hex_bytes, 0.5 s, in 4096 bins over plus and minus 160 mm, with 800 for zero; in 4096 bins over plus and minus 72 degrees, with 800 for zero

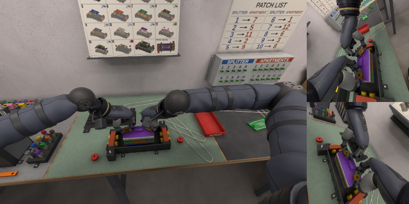R -13 420 346, 0 100 0, -69 1 73, 16, tips 17 32 124, 23 63 125, 6 63 125, -10 40 61, -21 40 55. L -116 420 338, 0 100 0, -83 -1 -55, 15, tips 14 -32 124, 24 -64 125, 6 -62 125, -10 -40 61, -21 -40 55. Base. Head -20 39. Camera 517, 0 62 78, 100 0 0

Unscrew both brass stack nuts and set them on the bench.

7F980680080A7F431AFDA8008008008008008008008008008018147DB7EF8177D08067FE80A7FF7FB326FE08158008018008008008008008008027F47CE7F78017E3800800800800800
